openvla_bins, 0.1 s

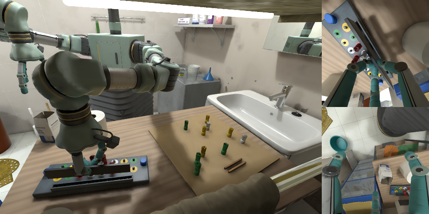R -497 -99 592, -3 88 48, 92 21 -32, 142, tips 0 -82 147, 71 41 147, -71 41 147. L -189 154 382, -6 88 48, 17 48 -86, 3, tips 0 12 146, 6 -5 145, -6 -5 145. Base. Camera 413, 3 -88 -48

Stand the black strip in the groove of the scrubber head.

128 128 128 128 128 128 255 128 128 128 128 128 128 128 128 128 128 131 129 128 127 130 13 128 128 128 128 128 128 128 128 128 128 128 128
